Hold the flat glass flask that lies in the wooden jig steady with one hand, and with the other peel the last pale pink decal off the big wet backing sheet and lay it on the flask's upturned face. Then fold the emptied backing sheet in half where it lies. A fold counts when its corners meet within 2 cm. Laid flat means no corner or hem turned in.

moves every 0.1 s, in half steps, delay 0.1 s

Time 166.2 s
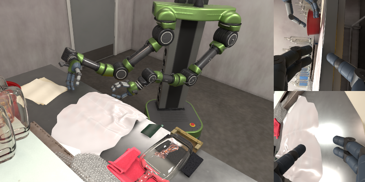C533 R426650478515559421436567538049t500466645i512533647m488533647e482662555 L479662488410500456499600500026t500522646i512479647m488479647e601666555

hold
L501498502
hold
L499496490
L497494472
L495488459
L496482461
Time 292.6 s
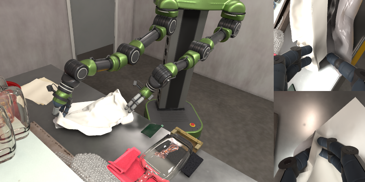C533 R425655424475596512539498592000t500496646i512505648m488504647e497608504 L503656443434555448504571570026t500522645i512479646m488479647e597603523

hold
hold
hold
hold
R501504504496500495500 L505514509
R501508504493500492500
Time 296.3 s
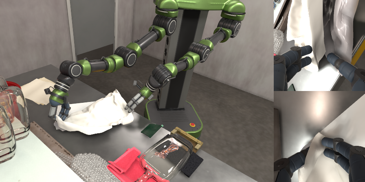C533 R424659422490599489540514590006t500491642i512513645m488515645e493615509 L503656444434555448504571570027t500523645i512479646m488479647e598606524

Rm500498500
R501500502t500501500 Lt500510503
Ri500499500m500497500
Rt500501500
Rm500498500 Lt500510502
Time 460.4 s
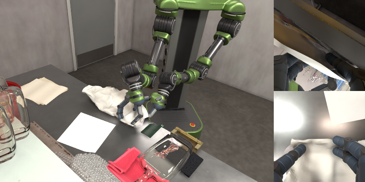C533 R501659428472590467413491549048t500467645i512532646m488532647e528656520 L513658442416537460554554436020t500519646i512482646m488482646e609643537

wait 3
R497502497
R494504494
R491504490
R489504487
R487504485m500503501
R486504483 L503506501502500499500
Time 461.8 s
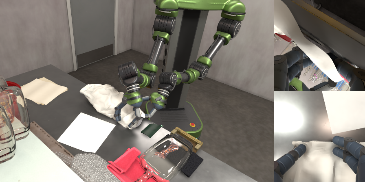C533 R498659424473590467413492549048t500467645i512532646m488532647e526653518 L513658442416537460554554436021t500520646i512482646m488482646e609642537

hold
hold
hold
Li500501500
hold
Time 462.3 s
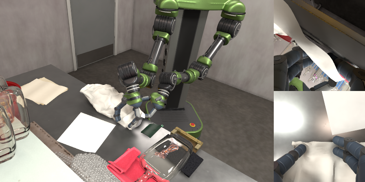C533 R498659423473590467413492549048t500467645i512532646m488532647e526653518 L513658442416537460554554436021t500520646i512482647m488482646e609642537

hold
L504500501504500499500
L504496501508498498500t500504500
L502490499510498497500
L501488497510496497500
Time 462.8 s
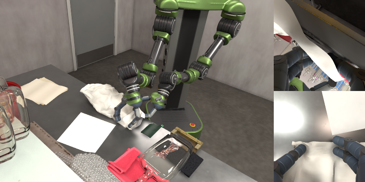C533 R498659423473590467413492549048t500467645i512532646m488532647e526653518 L513658442416538461554555437021t500520646i512482647m488482646e609642537

L496488493510498497500t500501500i500501500
L492490488510496497500t500495499i500503499m500502500
Rm500501500 L487492485509498495500t500490497i500506498m500505498
L487496485509496495500t500488496i500508497m500508498
Rm500500499 L487496485509496495500i500506498m500506498
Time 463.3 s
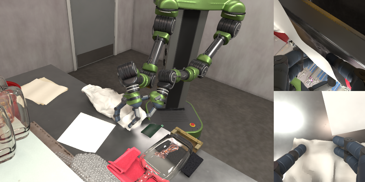C533 R498659423473590467413492549049t500467645i512532646m488534647e526653518 L512656440418543462557558442017t500519645i512484646m488484646e606637534

Rt500499501 L487498485508496498500t500505503i500495502m500496502
Rm500499500 L490500489506498498500t500508503
L493504492504498499500t500507503m500494502
R498504501m500498500 L499508496
L499512498502500499500i500499500
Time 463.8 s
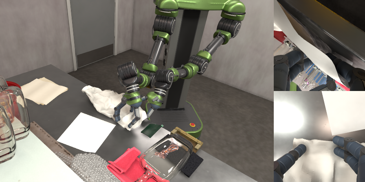C533 R498659423473590467413492549049t500467646i512532646m488534647e526653518 L509656437420546462560559446018t500518645i512483647m488483647e603629531

L500512500
Rt500499500 L503512501
hold
L501510504
Rm500498500 Lt500503501
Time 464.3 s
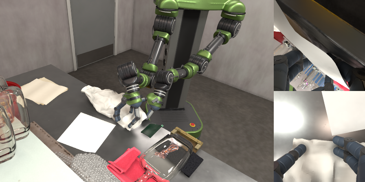C533 R498659423473590467413492549048t500467646i512532646m488533647e526653518 L509658437420547462560559446017t500517645i512482647m488482647e603628530

Lt500504501
Lt500505502
Lt500506502
R501504502 L502508506
R505504509 L506508511t500507502
R507504515 L510508518
R511502522 L512508523t500507502
R512502523 L515506527
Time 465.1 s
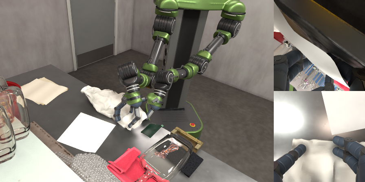C533 R498659424472590467413492549048t500467646i512532646m488532647e526654518 L510658437420546462560559446018t500517645i512482647m488482647e603629531

R514502523 L515506527t500508502
R514502523 L514506525
R514502523 L514506525
R511502522m500501500 L514504523504500499500
L512498517507496502500
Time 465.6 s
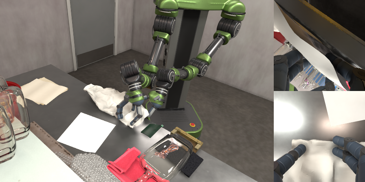C533 R501659428472590467414491550048t500467646i512532646m488531646e528656521 L512657442420546462560559446020t500519646i512482647m488482647e605636534

R505502509 L510492511512494505500t500506501
L509488508517492507500
L509486508520490508500
Rm500502500 L511486509525486513500t500502500
L514488510528484516500t500498500
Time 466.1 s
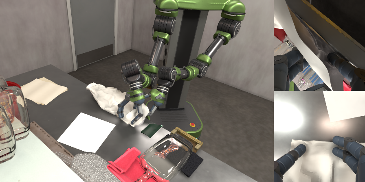C533 R501659429472590467414492550048t500467646i512532646m488531646e528657522 L514656444420547463560565453025t500524647i512482647m488482647e606637534

Rm500501500 L516490511531482517500t500495499
L516494511533482519500
L517494513533484519500
L517494513533484519500
L517494513533484519500t500499500
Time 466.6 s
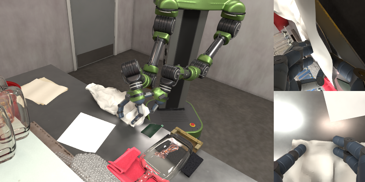C533 R501659430472590467414492550048t500467646i512532646m488532646e528657522 L516655446419546463557578473021t500520646i512482647m488482647e608637533

L516496511530484515500
L511496507520490510500
hold
hold
hold
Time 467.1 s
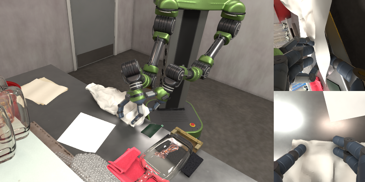C533 R501659430472590467414492550048t500467646i512532646m488532646e528657522 L519654448418544463549587495020t500519646i512482647m488482647e610638532

L508496506501500502500
L513494508499500503500
L518492511499500504500
L518490511497500505500
Rt500499500 L520490510
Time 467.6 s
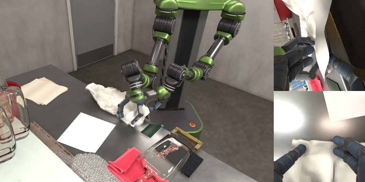C533 R501659430472590467414492550048t500467646i512532646m488532646e528657522 L521653449417543464548588495020t500519646i512482647m488482647e611640533

L518490511497500503500
L515492508499500503500
hold
hold
hold
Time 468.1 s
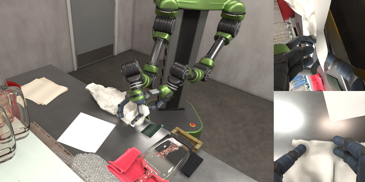C533 R501659430472590467414492550048t500467645i512532646m488532646e528657522 L523652450417541463546589494020t500519646i512482647m488482647e613643534

L501500502t500498500i500502500m500502500
Lt500494500i500505500m500505500
Li500505500m500505500
Lt500494500i500505500m500505500
Lt500494500i500506500m500505500
Lt500494500i500505500m500505500
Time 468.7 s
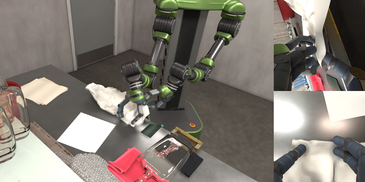C533 R501659430472590467414492550048t500467645i512532646m488532646e528657522 L523652450417541463546589494008t500513646i512487647m488487647e613643534

Lt500494500i500506500m500505500
Lt500494500i500506500m500506500
Lt500494500i500506500m500506500
Lt500494499i500507499m500506499
Li500508499m500507499
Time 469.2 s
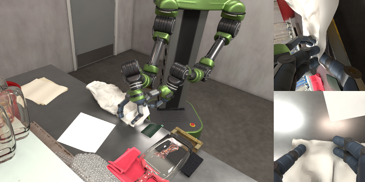C533 R501659430472590467414492550048t500467645i512532646m488532646e528657522 L523652450417541463546589494000t500506647i512492648m488493648e613643534

Lt500492497i500507497m500506498
Lt500487494i500511495m500510496
Lt500482491i500514493m500514493
hold
Li500514493
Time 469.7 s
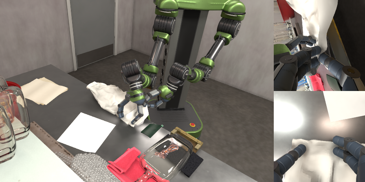C533 R501659430472590467414492550048t500467645i512532646m488532646e528657522 L523652450417541463546589494000t500504646i512495648m488495648e613643534

Rm500500501
hold
hold
Rt500499501
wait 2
L499498496497500505500
L497496490496498508500
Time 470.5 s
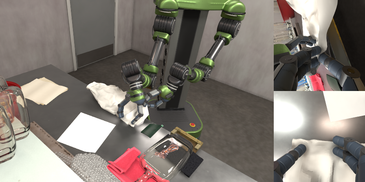C533 R502658430472590467414492550048t500467646i512532646m488532647e528657522 L523652450417541463546589494000t500504646i512495648m488495648e613643534

Rm500500499 L495496485494498513500
L494496483494498513500
L494498483492498515500
Rt500499500 L494498483494498515500
L494498481494498515500
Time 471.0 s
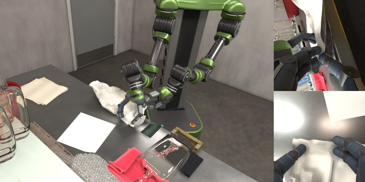C533 R502658430472590467414492550048t500467646i512532646m488532646e528657522 L522651447414533461540591492000t500504646i512495648m488495648e614644534

L492496482494498515500
Rm500501501
hold
Rt500499500 L501498497499500503500
hold
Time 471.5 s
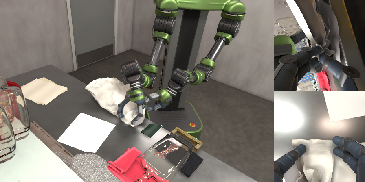C533 R502659430472590467414492549048t500467646i512532646m488532647e528657522 L520651444412525459532594489000t500504646i512495647m488495648e615644534

hold
L501498502
hold
Rm500500499
L499498503
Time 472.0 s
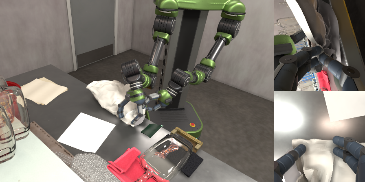C533 R501659430472590467414491550048t500467645i512532646m488532647e528657522 L521651443412524459532594489000t500504646i512495647m488495648e615644534

hold
hold
hold
L501500502
hold
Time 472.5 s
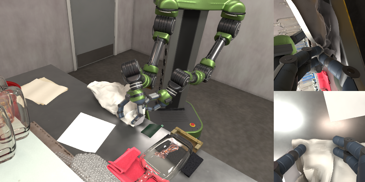C533 R501659430472590467414492549048t500467645i512532646m488532646e528657522 L520651444412525459532594489000t500504646i512495647m488495648e615644534

Rm500500501
hold
hold
hold
hold
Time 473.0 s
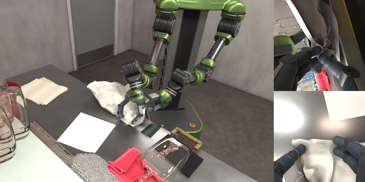C533 R501659430472590467414492550048t500467645i512532646m488532647e528657522 L520651444412525459532594489000t500504646i512495647m488495648e615644534

L500498500499500498500
L499502496507498489500t500480489i500516492m500516492
L497506490514496479500t500479488i500517491m500517491
L495508485522494470500
L494510483523494467500
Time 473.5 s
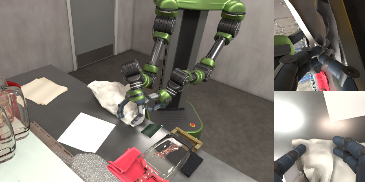C533 R501659430472590467414491550048t500467645i512532646m488532647e528657522 L520651443414529459536593491000t500504646i512495647m488495648e614642533

L495512485524496469500
L496516489520496472500
L497518490515496476500
Rm500500499 L498520494513498481500
L499520496510498484500
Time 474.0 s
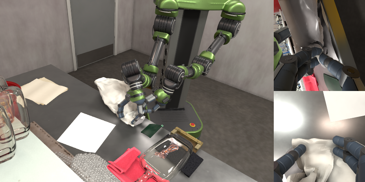C533 R501659430472590467414491549048t500467645i512532646m488532647e528657522 L519654440423551463553584505000t500503646i512496647m488495647e607626526

L499518498507498489500
L500516500504498492500
L500516500
L501516502
L501518502
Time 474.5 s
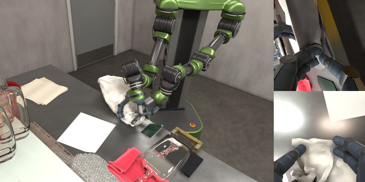C533 R501659430472590467414491549048t500467645i512532646m488532646e528657522 L519658439427558464559580510000t500503646i512496647m488495647e604619524

L501520502
Rm500500501 L501520502
hold
hold
hold
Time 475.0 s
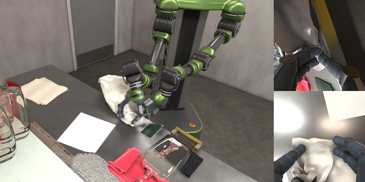C533 R502659430472590467414491550048t500467645i512532646m488532646e528657522 L519660439427558464559580510000t500502645i512495647m488494647e604619524

hold
L501516502
L501518502t500478487i500520490m500521490
L501522502t500478486m500521489
hold
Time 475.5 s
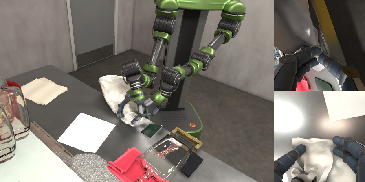C533 R502659430472590467414491550048t500467645i512532646m488532647e528657522 L519660439427559464560580510000t500502645i512495647m488494647e604619523

L501524502t500478486
hold
Rt500500501
Rm500501500 L501522502
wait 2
R500498500t500500499
R500492500
R500486500
R500482500
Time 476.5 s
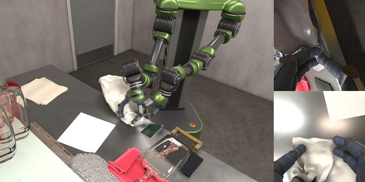C533 R502658430472590467414491549048t500467646i512532646m488532647e528657521 L519660439428559464560580510000t500501645i512495647m488494647e604618523

R500480500
R500482500
R500486500
hold
hold
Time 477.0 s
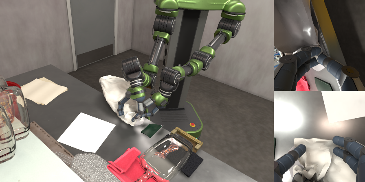C533 R502655430472590467414491549048t500467645i512532646m488532647e527655520 L519660439428559464560580510000t500501645i512495647m488494647e604618523

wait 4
R500502500
hold
hold
R505488503497492503500t500501500i500499500m500498500
R509476508496484508500t500505500i500495500m500495500
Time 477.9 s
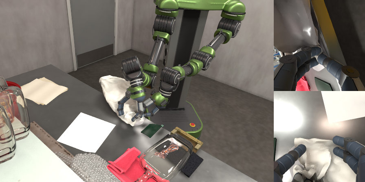C533 R501655430472590467414491549048t500467645i512532646m488532647e527655520 L519660439428559464560580510000t500501645i512495647m488494647e604618523

R511468515492476509500
R511468522491470511500t500505500i500495500m500495500
R510478530490468509500t500502500i500499500m500498500
R505486536490466508500t500507499i500495499m500494499
R502496539489464506500t500502500i500499500m500498500
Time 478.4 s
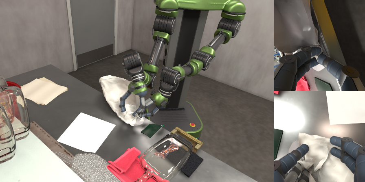C533 R503649433472587458407488536038t500472645i512527646m488527647e527656521 L519660439428559464560580510000t500501645i512495647m488494647e604618523

R502498537489466506500t500499500m500499500
R500500527493476504500t500497501m500502501
Rm500501500
R502500506m500501500
R501502502500498500500
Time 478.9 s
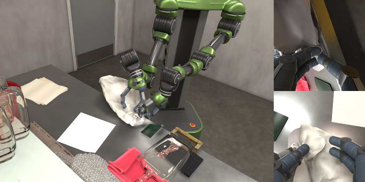C533 R504649439479583448403486518036t500473646i512526646m488526647e526660526 L519660439428559464560580510000t500501645i512495647m488494647e604618523

hold
R500500500
hold
R499504498504506499500t500503499i500499500m500498500
R496514493510518497500t500507498i500496499m500495499
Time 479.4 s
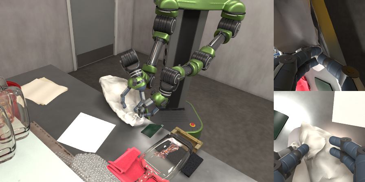C533 R504649439479583448402486517036t500473646i512526646m488526647e526660527 L519660439428559464560580510000t500501645i512495647m488494647e604618523

R494522489515528493500t500503499i500499500m500498499
R494526487516532493500t500506499i500496499m500495499
R495524491513526496500t500498501i500500501m500501501
R498524492t500496502
R501524497
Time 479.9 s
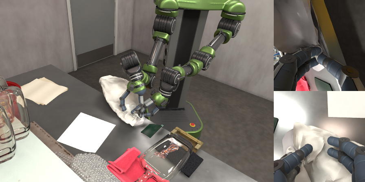C533 R502653438475588460406488532027t500478645i512523646m488522646e526659525 L519660439428559464560580510000t500501645i512495647m488494647e604618523

R502524499t500495501m500501500
R503524501
R504526501501500502500
R504524501
Rm500501500
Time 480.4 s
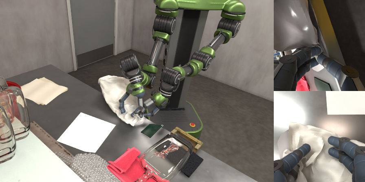C533 R502656437475588461407489535031t500475646i512524647m488523647e527659525 L519660439427558464559580510000t500500644i512495647m488494647e604619523

Rt500497499
R506514500 Li500521489
hold
hold
Rt500498500i500498500m500499500
